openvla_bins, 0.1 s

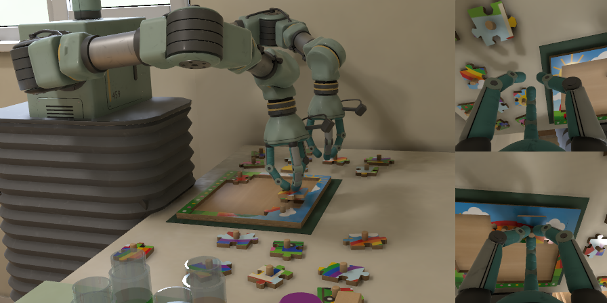R 139 68 1268, 16 98 15, -72 22 -66, 7, tips 0 -10 146, 10 6 146, -11 6 146. L 246 4 1499, 4 97 24, -1 24 -97, 22, tips 0 19 146, 16 -10 147, -16 -9 146. Base. Camera 439, -5 -97 -24

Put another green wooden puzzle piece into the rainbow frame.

128 128 128 128 128 128 0 128 128 128 128 128 128 128 128 128 147 129 130 131 153 133 39 128 128 128 128 128 128 128 128 128 128 128 128
